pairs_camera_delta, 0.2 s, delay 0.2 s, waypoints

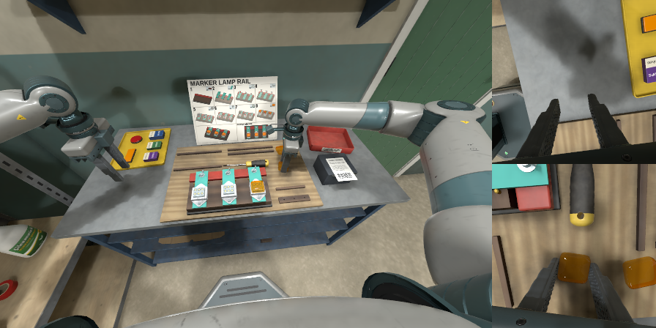R 166 4 725, 0 65 76, 12 -75 65, 47. L -417 25 548, 0 65 76, -11 -75 65, 45. Base. Camera 578, 0 -66 -76

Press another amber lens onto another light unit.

R: position x=+0 y=-6 z=-6 rotation rx=+0.1 ry=+0.0 rz=+0.0 grip=-10 | L: position x=+0 y=+0 z=+0 rotation rx=+0.1 ry=-0.1 rz=+0.1 | base forward=+0 left=+0 turn_left=+0.0
